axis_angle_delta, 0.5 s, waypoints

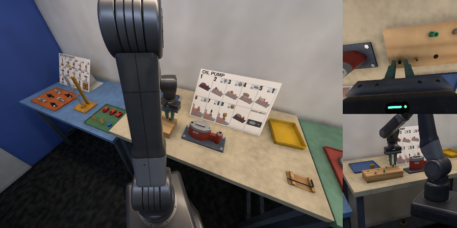R 428 -147 934, 0 0 -100, 63 77 -1, 22. Camera -89 -21 1477, 70 -18 -70, -25 -97 0

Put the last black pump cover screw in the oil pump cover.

position: 0.0 0.0 -0.5; rotation: 0.98 -0.22 0.00 0.5; gripper: 1.5
